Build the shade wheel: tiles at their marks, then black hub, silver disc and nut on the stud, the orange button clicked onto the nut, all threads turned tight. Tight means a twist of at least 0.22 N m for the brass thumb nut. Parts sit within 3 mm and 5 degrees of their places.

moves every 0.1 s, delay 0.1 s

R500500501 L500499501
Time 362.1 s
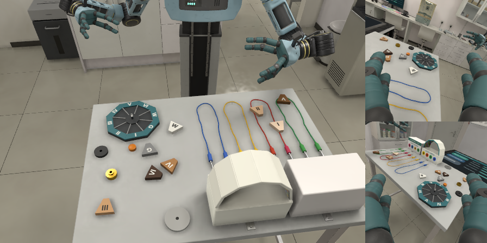C546 R422630503570518431435476428112t519434631i519566631m481566631r481434631e435654585 L557626443402513482479466592112t519566631i519434631m481434631r481566631e614655520

B501496499
B504487496
R499500501 L499500501 B508473492
B511460488
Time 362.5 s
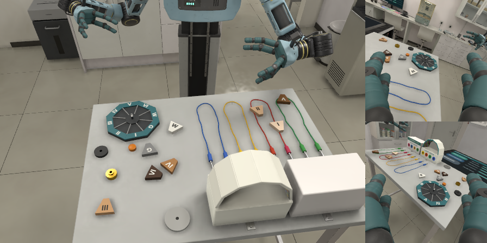C546 R419630503569519430435475428112t519434631i519566631m481566631r481434631e433654585 L554626442402512483480466592112t519566631i519434631m481434631r481566631e611655519

B514450485
B516444484
B516440483
B516440482
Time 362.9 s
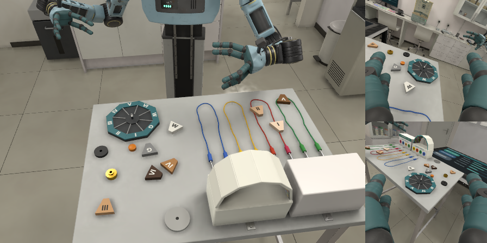C546 R393630502566518427431476431112t519434631i519566631m481566631r481434631e414654583 L525627435402513487484466592112t519566631i519434631m481434631r481566631e589655510

L501499502 B515444483
B514451485
B511461489
B508472492
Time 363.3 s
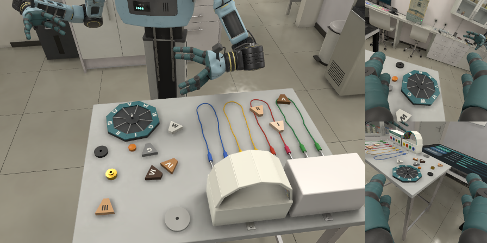C546 R366631503563518424428476435112t519434631i519566631m481566631r481434631e391654583 L494626429401513492488466593112t519566631i519434631m481434631r481566631e562655501

B504486496
hold
hold
hold
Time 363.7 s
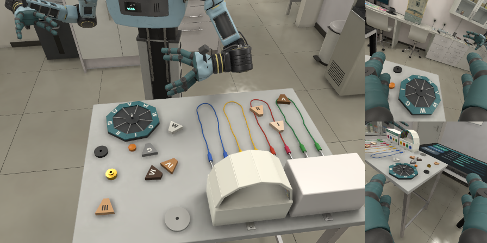C546 R361630503562518424427476435112t519434631i519566631m481566631r481434631e384654583 L489626428401513493489466593112t519566631i519434631m481434631r481566631e554655499

hold
hold
hold
hold
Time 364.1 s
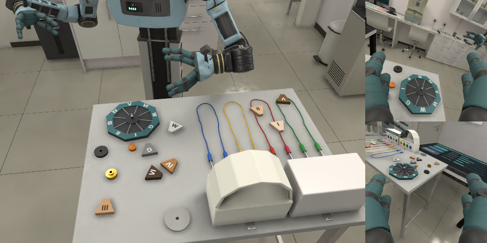C546 R361630503562518424427476435112t519434631i519566631m481566631r481434631e384654583 L489627428401513493489466593112t519566631i519434631m481434631r481566631e554655499

hold
L507502502500498497500
L514506503499497494500
L525511506499494489500
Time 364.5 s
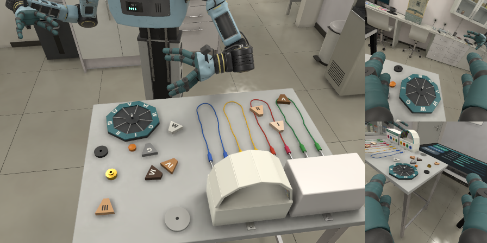C546 R361630503562518424427476435112t519434631i519566631m481566631r481434631e384654583 L490627428401514492488466593112t519566631i519434631m481434631r481566631e554655499

L535515508499491485500
L542518509499489482500
L545519510500488480500
L546520510500488479500
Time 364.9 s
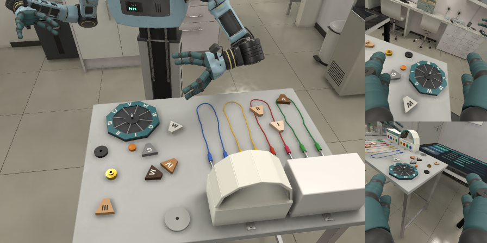C546 R361630503562518424427476435112t519434631i519566631m481566631r481434631e384654583 L500632430406529482473470592112t519566631i519434631m481434631r481566631e561653505

L545521509501488479500
L545521509501488479500
L546521509502488479500e518489525
L546521509502487478500
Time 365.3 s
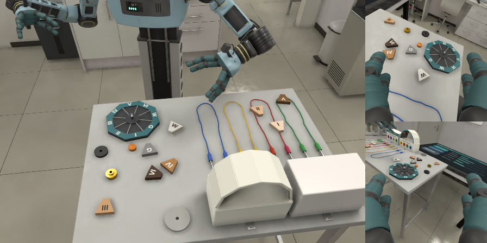C546 R361630503562518424427476435112t519434631i519566631m481566631r481434631e384654583 L515639432418550471455477586112t519566631i519434631m481434631r481566631e570649514

L546521509503487478500
L545521509503487479500
L545522508504487479500
L545525508504488479500
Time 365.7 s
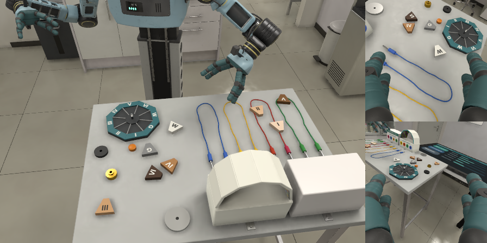C546 R361630503562518424427476435112t519434631i519566631m481566631r481434631e384654583 L530647435437567462439487578112t519566631i519434631m481434631r481566631e575646521

L544528508505488480500
L536532507504490483500
L526534505503492488500
L514534503
